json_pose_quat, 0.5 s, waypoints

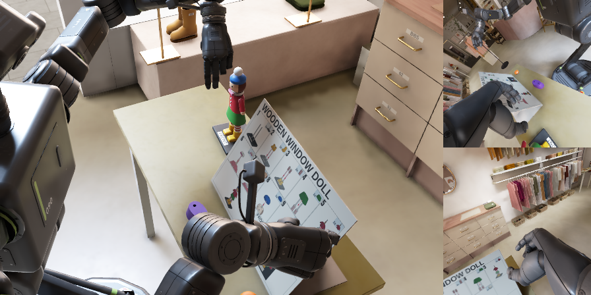R 571 -129 375, 28 70 -65, 93 -37 0, 24, tips 15 20 124, 15 74 125, 6 43 74, -10 40 66, -21 39 60. L 384 398 307, 0 0 -100, -12 99 0, 46, tips 15 -16 125, 23 -77 126, 6 -77 125, -10 -40 66, -21 -39 59. Base. Camera 424 -565 982, -1 72 -70, 100 2 1
{"right": {"position": [0.571, -0.129, 0.375], "rotation": [0.234, -0.753, -0.509, -0.347], "gripper": 0.024, "thumb": [0.015, 0.020, 0.124], "index": [0.015, 0.074, 0.125], "middle": [0.006, 0.043, 0.074], "ring": [-0.010, 0.040, 0.066], "little": [-0.021, 0.039, 0.060]}, "left": {"position": [0.384, 0.398, 0.307], "rotation": [0.002, -0.062, 0.998, 0.000], "gripper": 0.046, "thumb": [0.015, -0.016, 0.125], "index": [0.023, -0.077, 0.126], "middle": [0.006, -0.077, 0.125], "ring": [-0.010, -0.040, 0.066], "little": [-0.021, -0.039, 0.059]}, "base": [0.000, 0.000, 0.000]}

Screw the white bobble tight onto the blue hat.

{"right": {"position": [0.570, -0.129, 0.376], "thumb": [0.015, 0.019, 0.124], "middle": [0.006, 0.044, 0.074], "little": [-0.021, 0.040, 0.060]}, "left": {"position": [0.365, 0.380, 0.312], "rotation": [0.001, -0.062, 0.998, -0.002], "ring": [-0.010, -0.040, 0.065]}}
